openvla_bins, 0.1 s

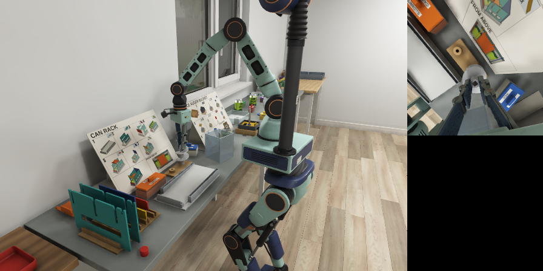R -109 44 1297, 1 94 35, -66 -26 71, 19. Base. Camera 620, -2 -94 -35

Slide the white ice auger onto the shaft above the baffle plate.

128 121 125 128 128 128 1 128 128 128
